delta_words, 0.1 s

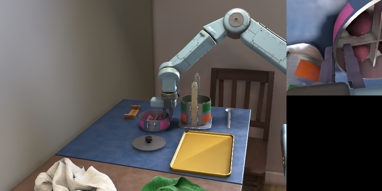R 90 521 1245, -1 100 0, -97 -1 24, 12. Camera 566, -1 32 95, 100 4 0

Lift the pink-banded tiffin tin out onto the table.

R up 2 tipaway 0 open 6
